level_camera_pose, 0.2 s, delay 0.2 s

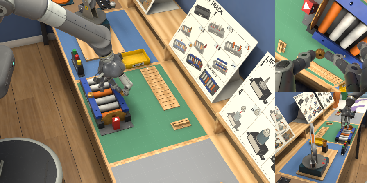R -53 1117 1209, 30 95 -1, -74 23 63, 20, tips 0 -25 175, 30 95 176, 0 18 178, -30 94 176. Base. Camera 1238, 1 68 73, 100 -1 0
R487779552530595499426523563020t500500500i500500500m500500500r500500500 B500500500

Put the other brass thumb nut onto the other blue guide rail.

R483780564503600500402503522005t500508498m500488496
